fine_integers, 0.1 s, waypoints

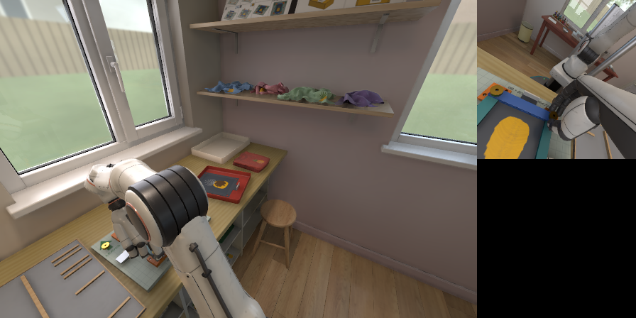R 504 33 863, -1 -1 -100, -98 -19 1, 16, tips 22 47 176, 33 84 178, 9 83 177, -14 61 79, -31 59 72. Base. Camera 9 95 1452, 64 -59 -49, -68 -73 0
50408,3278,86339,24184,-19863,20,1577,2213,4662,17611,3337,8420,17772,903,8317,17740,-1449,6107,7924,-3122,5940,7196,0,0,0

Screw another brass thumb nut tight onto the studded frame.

50340,3303,86429,23400,-20943,-93,99,2435,6364,17102,3160,7494,17464,867,7574,17418,-1483,6153,7888,-3026,5866,7279,38,-47,2
